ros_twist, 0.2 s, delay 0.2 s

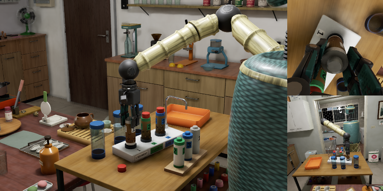R 716 73 1051, 1 0 -100, 95 30 0, 41. Base. Camera -454 936 1616, 74 -60 -29, -63 -78 -1

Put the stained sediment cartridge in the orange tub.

twist: {linear: {x: 0.001, y: 0.000, z: 0.082}, angular: {x: 0.00, y: 0.00, z: 0.00}}
gripper: {position: 0.032}
cmd_vel: {linear: {x: 0.000, y: 0.000}, angular: {z: 0.00}}
